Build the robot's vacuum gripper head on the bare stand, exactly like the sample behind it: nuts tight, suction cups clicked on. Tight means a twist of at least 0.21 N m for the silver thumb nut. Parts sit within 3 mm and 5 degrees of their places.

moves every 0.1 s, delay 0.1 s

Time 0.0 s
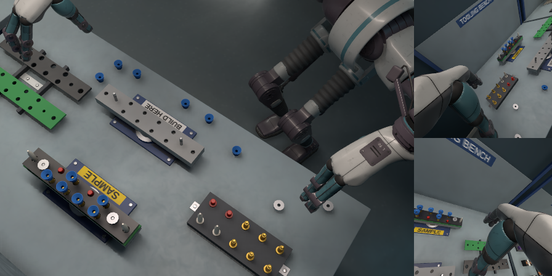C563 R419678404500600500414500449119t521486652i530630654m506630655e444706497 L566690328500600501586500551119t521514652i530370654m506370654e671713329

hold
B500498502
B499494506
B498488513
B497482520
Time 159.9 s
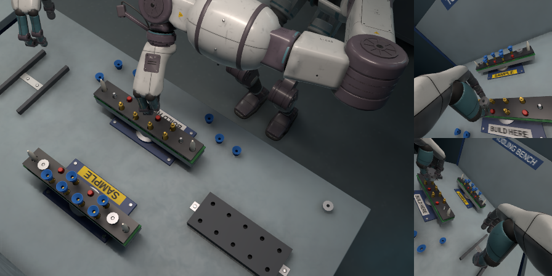C563 R396710441501600500486500401071t522512654i530603655m506604655e409713562 L466723393500600501514499599009t521462653i524421655m509445578e579663373

L455505531499486500500e439500528
L455505530500487501500e442500531
L461507527500489501500
L469510521499491500500
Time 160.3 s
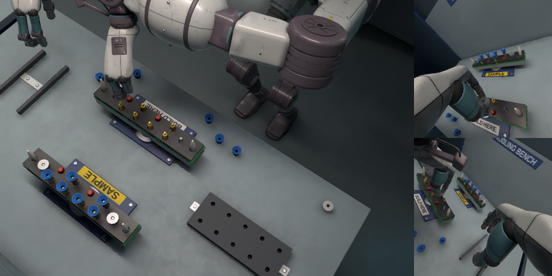C563 R396710441500600500486500401071t522512654i530603655m506604655e409713562 L447725406500600501494499600009t521462653i524421655m509445578e553662384

L479512514499494500500e472504519
L490514506500497501500e487494513
L497511502500499501500e497491507
Le500494503
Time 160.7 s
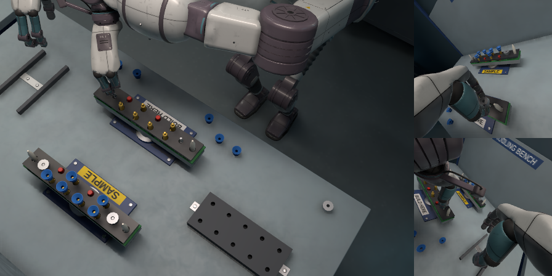C563 R396710440500600500486500401071t522512654i530603655m506604655e409713562 L440731411501600500486500599009t521462653i524421655m509445578e540663393

hold
L500500500t503485496
hold
hold
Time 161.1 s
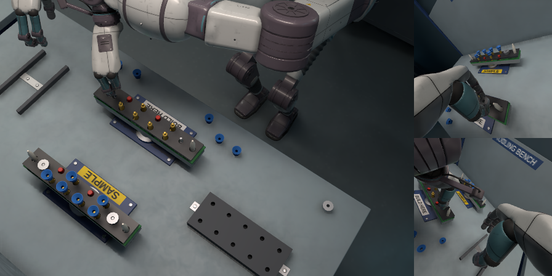C563 R396710441500600500486500401071t522512654i530603655m506604655e409713562 L440731411500600500486500599009t522462653i524421655m509445578e540662393

hold
hold
Rt500498500i499504500m500494498
Rt499490501i496513501m500477487
Rt500481500i494521499m501460466
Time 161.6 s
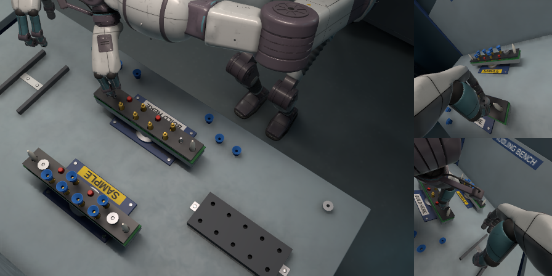C563 R396710441500600500486500401071t522511654i530605655m506600654e409713562 L440731411500600500486500599009t523462653i524421655m509445578e540662393

Rt500481499i493520498m502459451
Rt500483497i495513497m504475453
Ri497506498m502490471
Ri499502499m500497491
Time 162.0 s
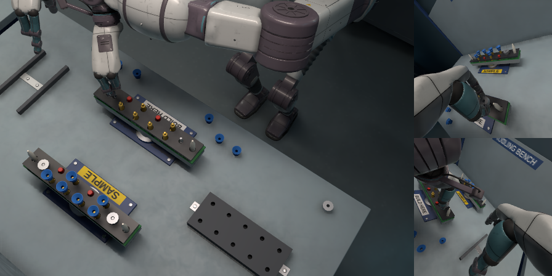C563 R396710441500600500486500401082t521489653i522627654m508555600e409713562 L440731411500600500486500599009t523462653i524421655m509445578e540662393

Rt500498500m500499496
Rm500500498
Rt500506501i500499500
Rt500510502i500495501 L500501500
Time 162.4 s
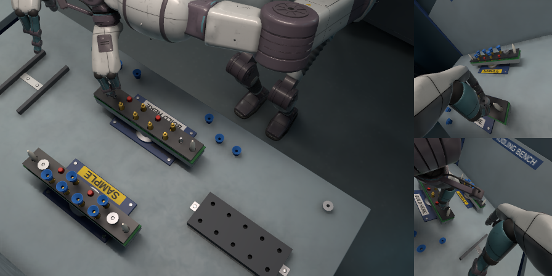C563 R396710441500600500486500401084t521486652i522626654m508554593e409713562 L440731411500600500486500599009t523462653i524421655m509445578e540662393

Rt500512501i500493500 L499503500
Rt500512500i500493499 L501506498
Rt500511500i499494499 L503509496
Rt500511500i500493499 L503509496
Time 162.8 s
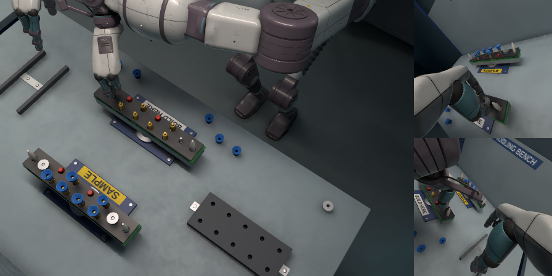C563 R396710441500600500486500401064t521501653i522615655m508554593e409713562 L440733410501600500486500599009t523462653i524421655m509445578e540662393

Rt500511500i500491500 L501507499
Rt500511500i500489500 L499505501
Rt500511500i500489500 L499506501
R500500500t500510500i500489500
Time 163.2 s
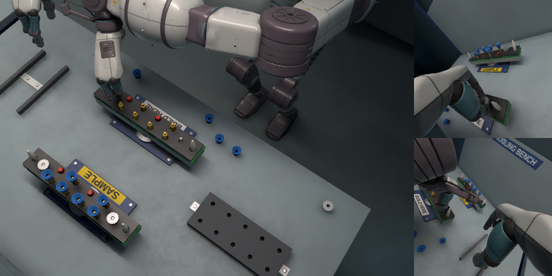C563 R396710440500600500486500401045t521514653i521604655m508554593e409713562 L440736410500600500486500599009t523462653i524421655m509445578e541664392

Rt500509500i500489500
Rt500509500i501489500 L499501501
Rt500509500i500494500
Rt500503500i500495500
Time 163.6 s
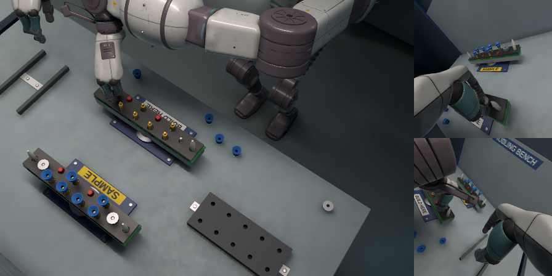C563 R396710440500600500486500401028t521525653i522591655m508554593e409713562 L440737410500600500486500599009t523462653i524421655m509445578e540665392

Rt500502500i500496500
Rt500499500i500498500
Rt501505499i501495499m500500499 Lt501486496i502515496
Rt500501500i500498500m500501500 Lt500493498i500507498
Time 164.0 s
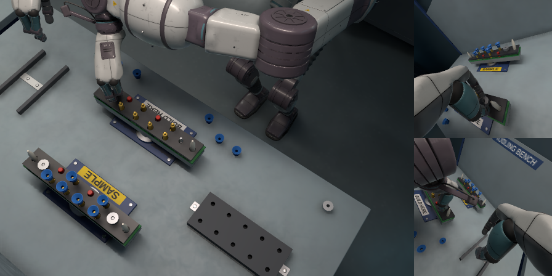C563 R396710440500600500486500401023t521528653i522587655m508554593e409713562 L440737410500600500486500599009t522462653i524421655m509445578e540665392

Rt500501500i500498500m500501500 Lt501500500i501500500
Rt500505499i500494499m500500498 Lt500501500i501500500
Rt500501500i500501500m500500501 Li501500500
Ri500501500 Lt500501500
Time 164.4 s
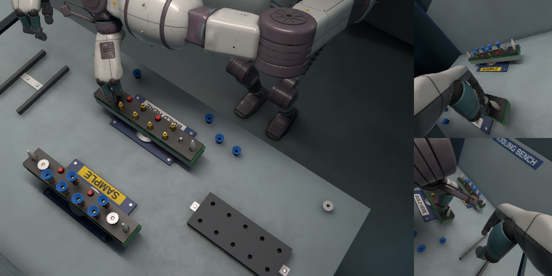C563 R396710440500600500486500401017t521531653i523583654m508555592e409713562 L440737410500600500486500599011t522463653i524419655m509445578e540665392

Lt500502500i499499500
L500500500t501507500i499496499m500500502
Lt500507500i498493499m500501507
Li499495500
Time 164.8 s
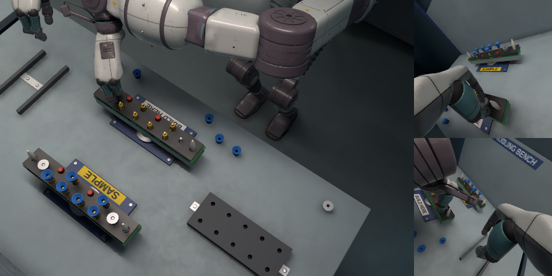C563 R396710440500600500486500401019t521531653i523585654m508555593e409713562 L440737410500600500486500599016t522467653i523416655m509445579e540665392

Li499498500m500500507
L500496500t499501500m500500507
L501489500i500501500m499500507
L506479497500501500500m500500503e510486499
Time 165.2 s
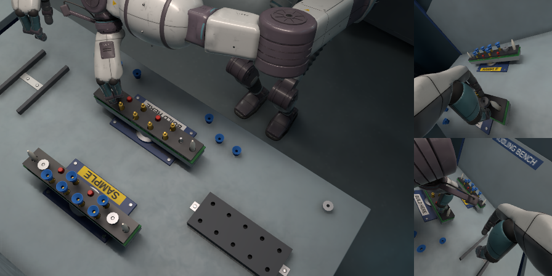C563 R396710440500600500486500401019t521531653i523585654m508555593e409713562 L440736410500600500486500599021t522470653i522413655m509446589e540665392

L515472492500504500500t500501500i500499500m500500503e520481494
L528474486500506500500t500503500i500498500e535482484
L540485480500509500500e546490475
L546492475500511500500t500502500e555495470
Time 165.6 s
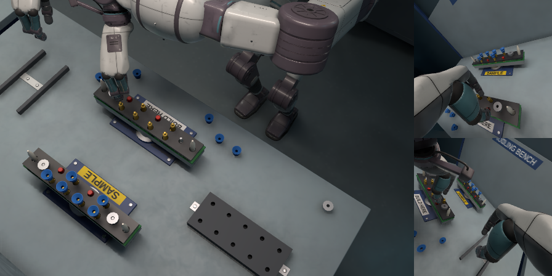C563 R396710441500600500486500401019t521531653i523585654m508555593e409713562 L448726406500600500492500600023t521472653i522411655m509446593e548658389

L549496474501512500500e561498470
L550495474501512499500e564499473
L551496474501511499500e565502476
L551495474500511499500e567505479
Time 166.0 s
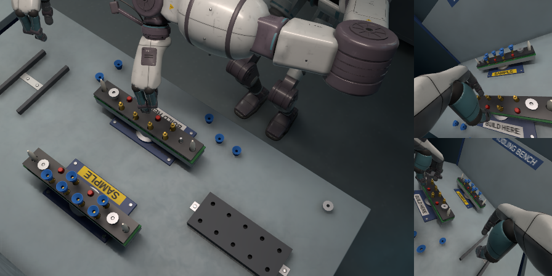C563 R396710440500600500486500401019t521531653i523585654m508555593e409713562 L469724395500600500510500599025t521473653i522411655m509446593e573657377

L551496474500512499500e570507482
L551497474501512499500e571510486
L551496474501512500500e571523486
L551500474501512499500e570533487
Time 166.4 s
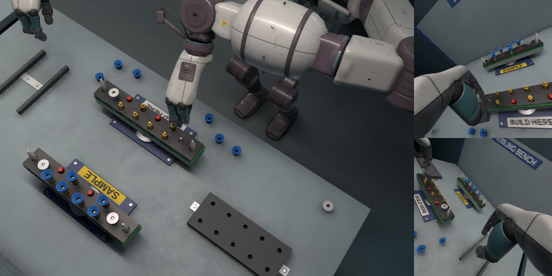C563 R396710440500600500486500401019t521531653i523585654m508555593e409713562 L490722384500600500527500596025t521473653i522411655m509446593e602660370

L551505473500511499500
L550511473500511499500
L549514475501512500500
L549516475501512500500e569527511
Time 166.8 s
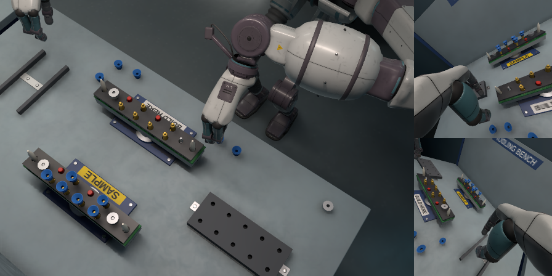C563 R396710440500600500486500401019t521531653i523585654m508555593e409713562 L511724373500600500543500590025t521473653i522411655m509446593e631673367

L550516474501511500500e568526516
L550515475500511500500e565527520
L549516475500511500500
L549516475501512500500
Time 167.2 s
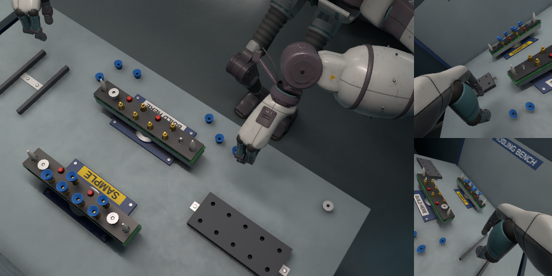C563 R396710440500600500486500401019t521531653i523585655m508555593e409713562 L532731363500600499558501581025t521473653i522411655m509446593e660684373

L550517475501512499500
L550516474500511500500
L549516475500511500500
L549515475501512500500
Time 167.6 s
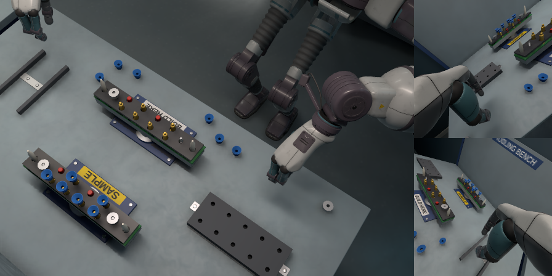C563 R396710440500600500486500401019t521531653i523585655m508555593e409713562 L552737352500600500571501571025t521473653i522411655m509446593e683697384

L549516475501512500500
L548516475500511500500
L545515477500510499500
L536511482500508499500
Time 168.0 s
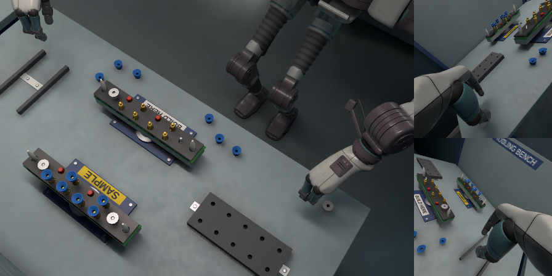C563 R396710440500600500486500401019t521531653i523585655m508555593e409713562 L572744342499600500582501558025t521473653i522411655m509446593e698704398

L524508488501506500500
L513504494
L505502498500501500500
hold
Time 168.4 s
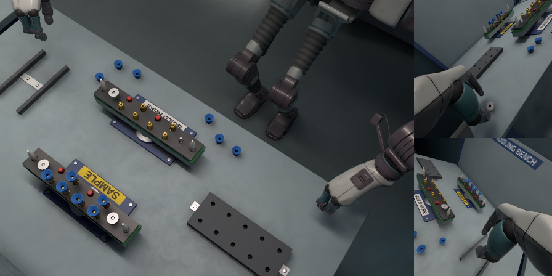C563 R396710440500600500486500401019t521531653i523585655m508555593e409713562 L582746338499600500586500552025t521473653i522411655m509446593e703707404

hold
hold
L498505499500500499500
L497512498
L497521498
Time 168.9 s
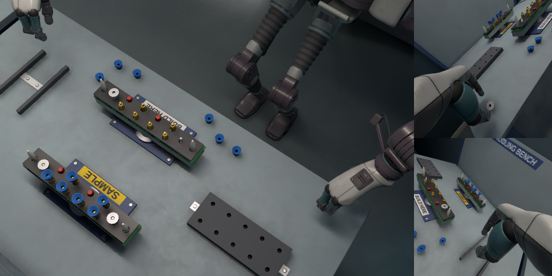C563 R396710440500600500486500401019t521531653i523585654m508555593e409713562 L581747337500600500586500552025t521473653i522411655m509446593e703707404

L498526499
L499524500
L500516500t500498500i500502500
L500508500500501500500t500494500i500505500
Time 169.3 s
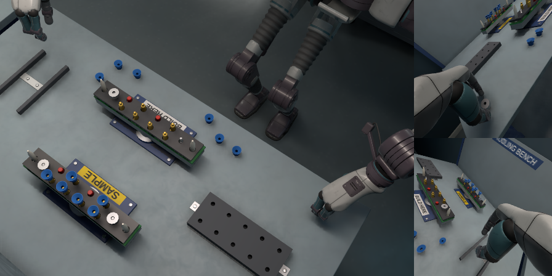C563 R396710440500600500486500401019t521531653i523585654m508555593e409713562 L580756337500600500586500552025t521473653i522411655m509446593e703707403

Lt500491500i501508500
Lt500489500i501511500
Lt500499500i500503500
Lt500495499i501507499m500500498
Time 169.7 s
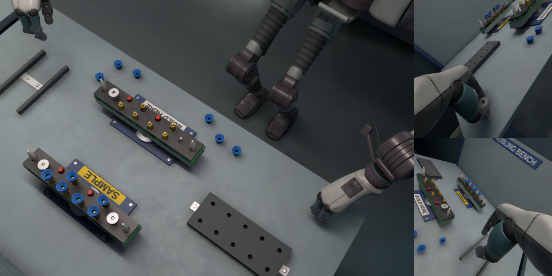C563 R396710441500600500486500401019t521531653i523585654m508555593e409713562 L580758337500600500586500551014t521465653i523416655m509446593e703707404

Lt501489497i502513497m500501496
Lt502484496i503517496
Lm500500496
L501501500t501487497m500500496
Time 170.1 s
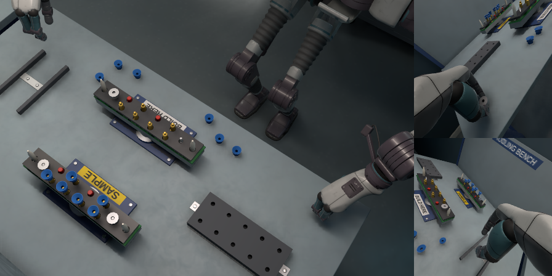C563 R396710441500600500486500401019t521531653i523585654m508555593e409713562 L580758337500600500586500551008t522461653i523420655m509446590e703707404

L499496501500499499500m500500496
L495488503500498499500m500500496
L483480507500494500500t501487496m500500496
L471476512500490500500
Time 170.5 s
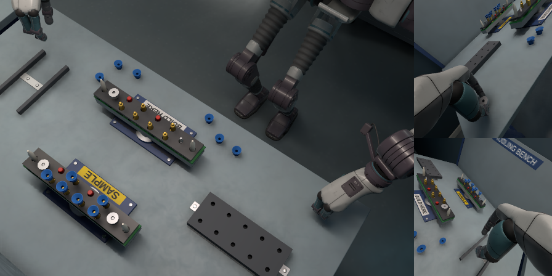C563 R396710440500600500486500401019t521531653i523585654m508555593e409713562 L580756337500600500585500552008t522461653i524421655m509446585e703707403

L460477517500486500500m500500496
L453478519500484500500
L450479520500483500500
Re500500500 L449479521499482500500m500498498e456483463
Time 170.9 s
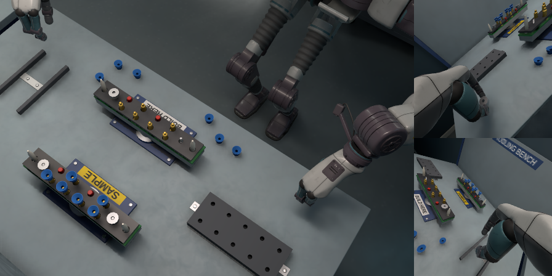C563 R396710441500600500486500401019t521531653i523585655m508555593e409713562 L565747344500600501574500567008t522461653i524420655m509446580e694704394

L449479521499482500500e450480463
L449478521499482500500e444479463
L449479522500482500500e437479465
L448479522500482500500e433476468
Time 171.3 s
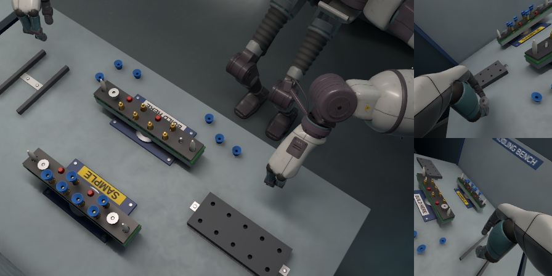C563 R396710440500600500486500401019t521531653i523585655m508555593e409713562 L544738352500600501555499584009t522461653i524420655m509444579e674696378

L449480521499483500500e429475473
L449479522499483500500e428473478
L449480522500482500500e425473483
L449479522500482500500e421473489
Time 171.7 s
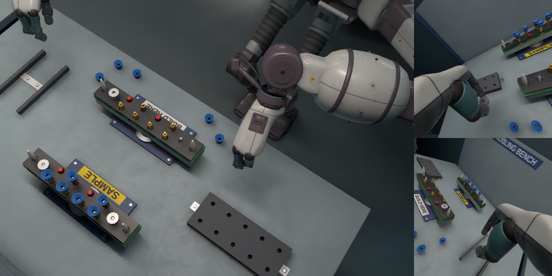C563 R396710440500600500486500401019t521531653i523585655m508555593e409713562 L523730361500600500532500595009t522461653i524420655m509444579e645686367

L449481522499482499500e423474494
L448483522499483499500e423475500
L448488522500483500500e427468508
L451497521500483500500e432469513
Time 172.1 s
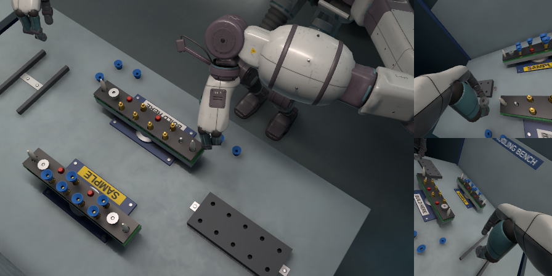C563 R396710440500600500486500401019t521531653i523585655m508555593e409713562 L501722370500600500506500600009t522461653i524420655m509444579e613675364

L464511515499487500500e450475513
L479525508499493500500e470489508
L492526502500497501500t502487497e487501502
L499521500e496508498
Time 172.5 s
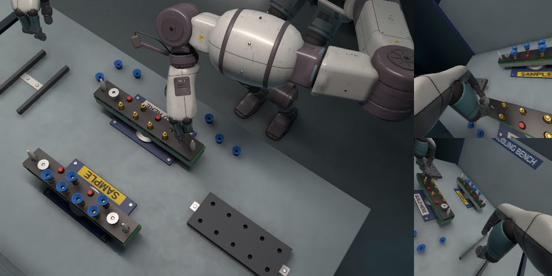C563 R396710441500600500486500401019t521531653i523585655m508555593e409713562 L485726377501600500487500599009t522461653i524420655m509444579e592666369

L500510500
L500503500
hold
hold
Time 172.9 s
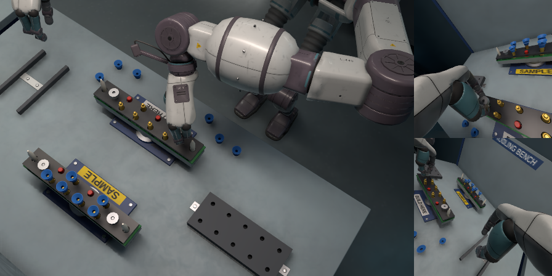C563 R396710440500600500486500401019t521531653i523585655m508555593e409713562 L485731377500600501486499599009t522461653i524420655m509444579e591668368

L501503500
L502506500
L503510499
L504511497
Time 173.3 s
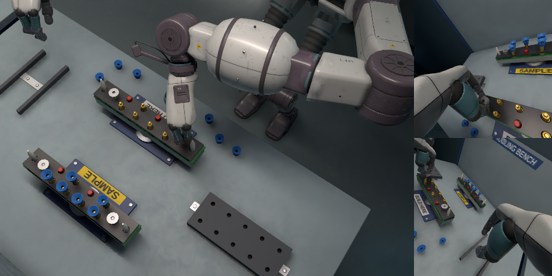C563 R396710440500600500486500401019t521531653i523585655m508555593e409713562 L485732377500600501486499599009t522461653i524420655m509444579e591668368

L502509497
L500506499
L499506500
L499505501
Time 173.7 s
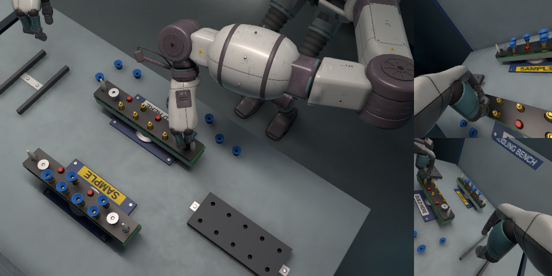C563 R396710440500600500486500401019t521531653i523585654m508555593e409713562 L486736376500600501486499599009t522461653i524421655m509444579e591671367

L500503501
hold
hold
hold
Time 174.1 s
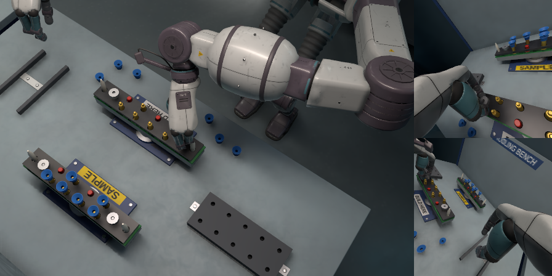C563 R396710440500600500486500401019t521531653i523585655m508555593e409713562 L486737376500600501486499599009t522461653i524420655m509444579e591671367

R505501496500499500500
R512503491500497500500
R523507482500496500500
R533509475500494500500
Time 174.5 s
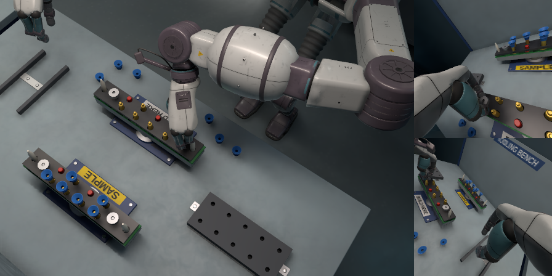C563 R398710439500600500488500401019t521531653i523585655m508555593e409714561 L486737376500600501486499599009t522461653i524420655m509444579e591671367

R540511469500493500500
R542511467500492500500e498504471
R544512467500492500500 Lt503487496e500497501
R544512467500492500500
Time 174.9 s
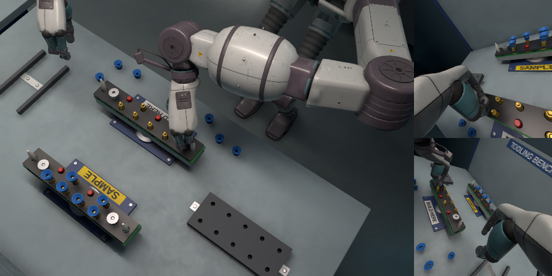C563 R414714427500600500497500400019t521531653i523585655m508555593e408716550 L486737376500600501486499599009t522461653i524420655m509444579e591671367

R543511468500492500500
R540513470500493500500
R534517474499494499500
R527522480499495499500
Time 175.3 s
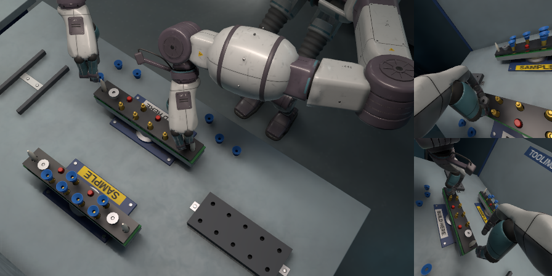C563 R432719413500600501508501400019t521531653i523585655m508555593e409718536 L486738376500600501486499599009t522461653i524420655m509444579e591671367

R515522489
R506518496
R501510500
hold
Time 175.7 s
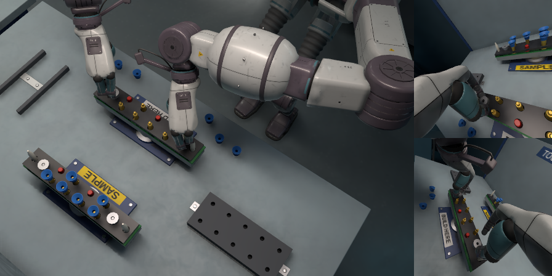C563 R439728407500600500513500401019t521531653i523585655m508555593e410723531 L486738376500600501486499599009t522461653i524420655m509444579e591671367

hold
hold
R499504500500499500500
R499508500
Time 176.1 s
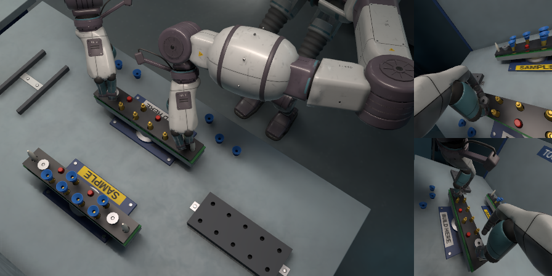C563 R439729407500600500513500401019t521531653i523585655m508555593e410724532 L486738376500600501486499599009t522461653i524420655m509444579e591671367

R499512501500499501500
R499513501
R500512501
R500510500t500501500i500499500
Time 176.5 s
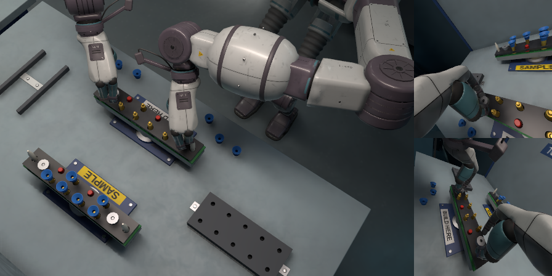C563 R439734408499600500514500401019t521531653i523585655m508555593e410726533 L486738376500600501486499599009t522461653i524420655m509444579e591671367

Rt500504500i500496500
hold
R500500500500501500500t500504500i500496500
Rt500503500i501496500
